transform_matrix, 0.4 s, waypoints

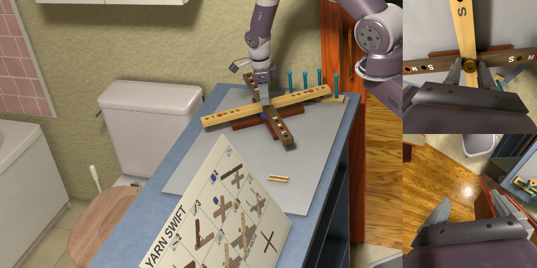R 318 -145 311, 0 0 -100, 0 100 0, 94. L 427 383 95, 0 -1 -100, 93 -37 0, 38. Base. Camera -1062 898 1078, 81 -15 -57, -29 -94 -16
right matrix: -1.000 0.000 -0.002 0.318 0.000 1.000 -0.002 -0.145 0.002 -0.002 -1.000 0.311; gripper: 0.094
left matrix: 0.370 0.929 0.002 0.427 0.929 -0.370 -0.005 0.383 -0.004 0.003 -1.000 0.095; gripper: 0.038
base: 0.000 0.000 0.000

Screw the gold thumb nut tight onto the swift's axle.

right matrix: -1.000 0.000 -0.001 0.318 0.000 1.000 -0.001 -0.145 0.001 -0.001 -1.000 0.311
left matrix: -0.483 0.875 -0.001 0.427 0.875 0.483 0.002 0.383 0.002 0.000 -1.000 0.095
